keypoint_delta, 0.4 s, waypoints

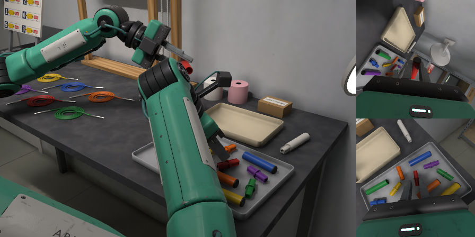R 84 385 613, 53 82 23, 39 1 -92, 20. L 16 260 819, 86 45 -22, 48 -87 9, 18. Camera 435, 0 45 89, 100 1 0

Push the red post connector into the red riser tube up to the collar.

R503514503501501500500501500 L500500500491515499508485502
